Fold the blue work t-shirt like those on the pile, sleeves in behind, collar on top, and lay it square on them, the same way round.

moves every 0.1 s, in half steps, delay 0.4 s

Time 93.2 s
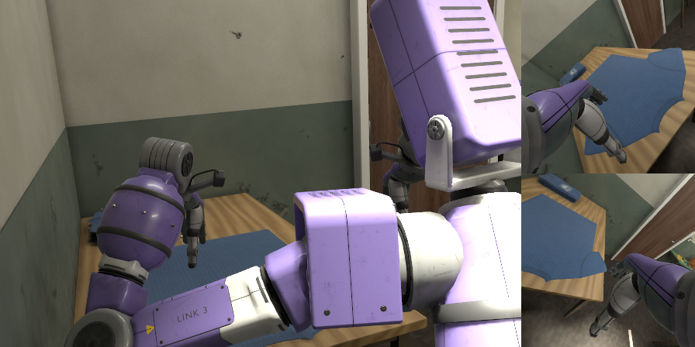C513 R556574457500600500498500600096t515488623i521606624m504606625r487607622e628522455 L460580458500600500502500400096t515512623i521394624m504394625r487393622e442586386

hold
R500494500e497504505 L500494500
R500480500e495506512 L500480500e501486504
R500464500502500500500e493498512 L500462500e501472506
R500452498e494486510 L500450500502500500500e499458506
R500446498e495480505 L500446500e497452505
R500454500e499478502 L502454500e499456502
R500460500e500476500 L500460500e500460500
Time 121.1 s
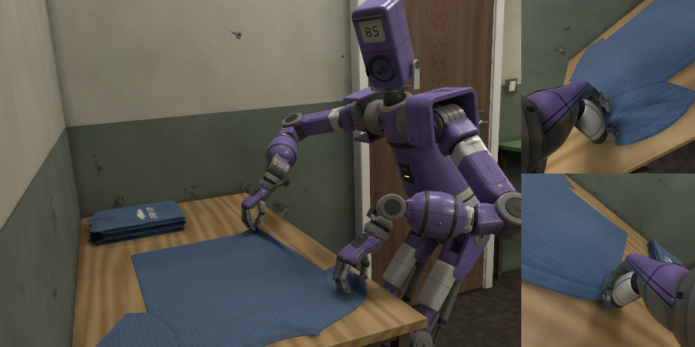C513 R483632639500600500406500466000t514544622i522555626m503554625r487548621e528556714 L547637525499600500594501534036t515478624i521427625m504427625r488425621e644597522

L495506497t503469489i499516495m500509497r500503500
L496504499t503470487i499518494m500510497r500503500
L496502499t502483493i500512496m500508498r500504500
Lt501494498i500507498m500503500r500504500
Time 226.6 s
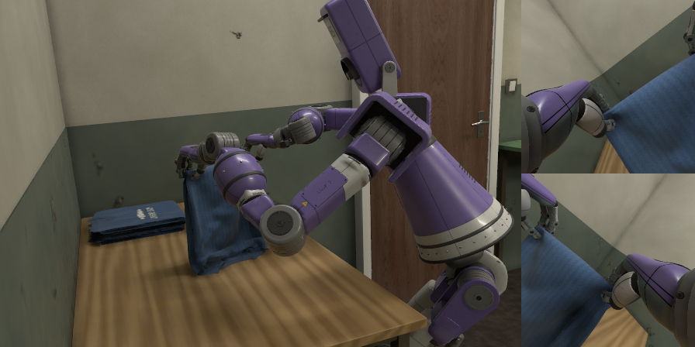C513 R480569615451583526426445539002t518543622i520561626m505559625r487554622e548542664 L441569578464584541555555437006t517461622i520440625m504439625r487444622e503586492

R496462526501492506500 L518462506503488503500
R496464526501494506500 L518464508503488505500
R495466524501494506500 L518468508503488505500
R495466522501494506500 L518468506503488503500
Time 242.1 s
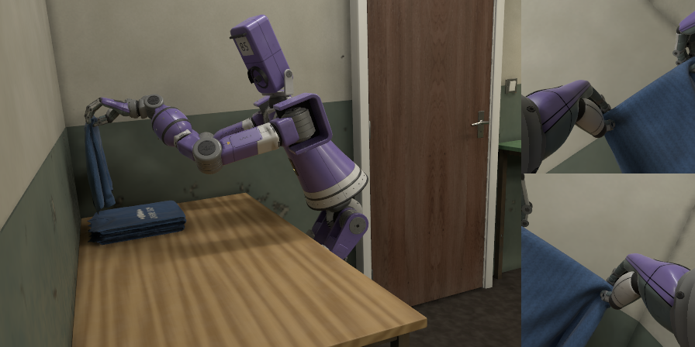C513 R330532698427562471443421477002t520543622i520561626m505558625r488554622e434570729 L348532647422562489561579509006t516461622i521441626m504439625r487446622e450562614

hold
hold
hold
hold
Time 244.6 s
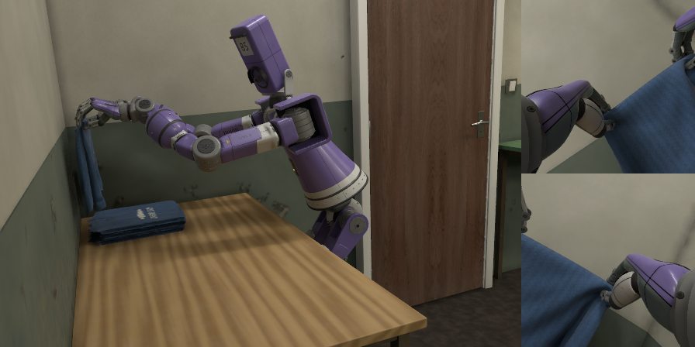C513 R322532695427559466446419475002t520543622i520561626m505558625r488554621e432561730 L341534644421560491560580507006t516461622i521441626m504439625r487446622e450560615

R485512496499498502500 L484518494499502502500
R485516497499498502500 L486520495
R487522497 L488524495
R493522498500498502500 L493524498
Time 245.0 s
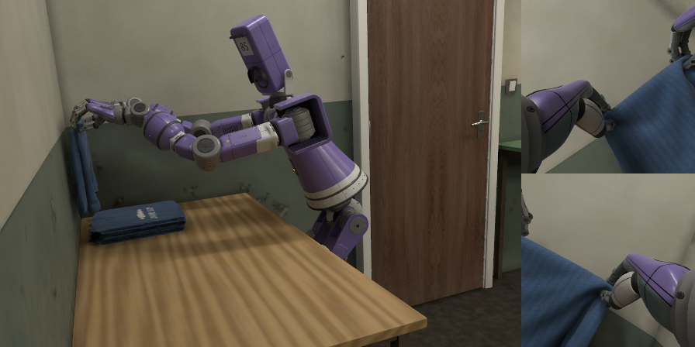C513 R318533693428559463448419474002t520543622i520561626m505558625r488554621e430555728 L336537642419558492558581506006t516461622i521441626m504439625r487446622e450560616

R500522500500496502500 L498522500
R505524503 L504524501
R511526503500498498500 L511526503
R516528506501496498500 L515526504
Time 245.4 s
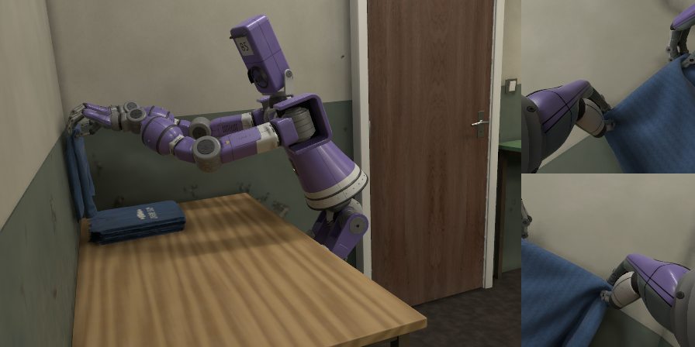C513 R315537692428558462449418473002t520543622i520561626m505558625r488554621e430553727 L334541641419558492558582505006t516461622i521441626m504439625r487446622e450561616

R520526507 L518526506501498498500
R521526509500498498500 L520528507
R523526509501498498500 L520526507e509520487
R523526509501498498500 L522526507500500498500e511520487
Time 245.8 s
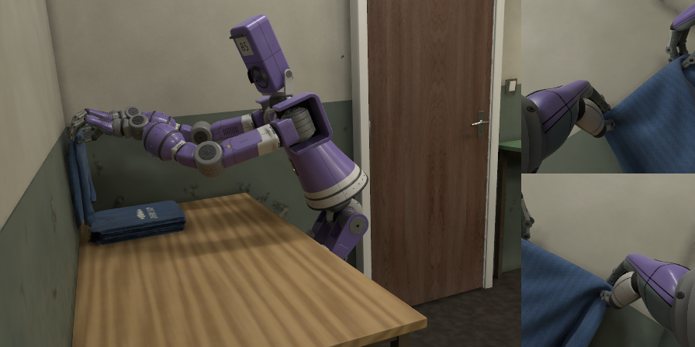C513 R317542693429558461449418472002t520543622i520561626m505558625r488554621e431558728 L335547642419558492558582505006t516461622i521441626m504439625r487446622e451565616

R525526508 L524526507499498496500e511524493
R527526510500498498500 L525526508e511524495
R527524510501498498500 L525524510501500498500
R527522510m500493497 L525522510501500498500
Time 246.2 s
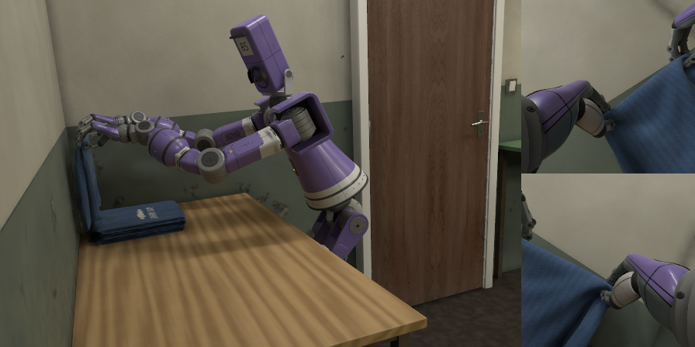C513 R321548695430559460449419470002t520543622i520561626m505558625r488554621e433567731 L340552643419559492558581506006t516461622i521441626m504439625r487446622e453571614

R529524509501498498500 L527524508
R527522510 L525520508500498498500
R525520510500500498500 L523518511
R525518510501500498500 L523518509501500496500
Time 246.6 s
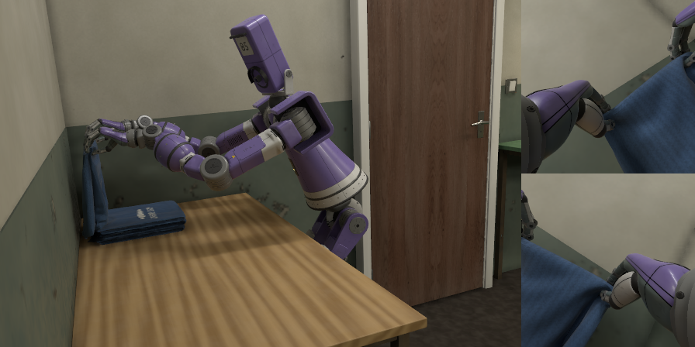C513 R327554697431560460448420469002t520543622i520561626m505558625r488554621e437575735 L345558646421561491560580507006t516461622i521441626m504439625r487446622e456576613

R523516509 L522516507
R520514507 L520514506
R516512506500500498500 L515510504
R509506504 L509506502
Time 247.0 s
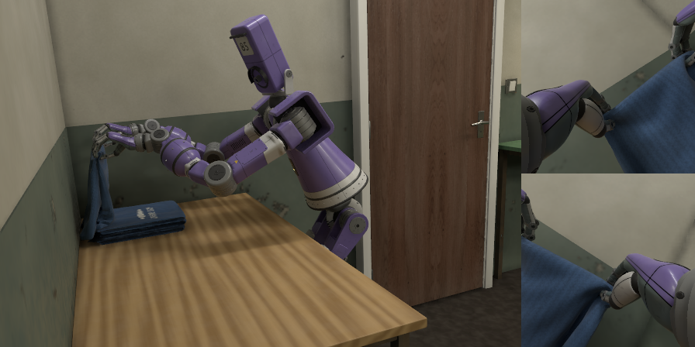C513 R333559699432562460447421469001t520543622i520561626m504558625r488554621e441583738 L351563648422562491561579507006t516461622i521441626m504439625r487446622e459581612

L502502501
hold
hold
L500500500
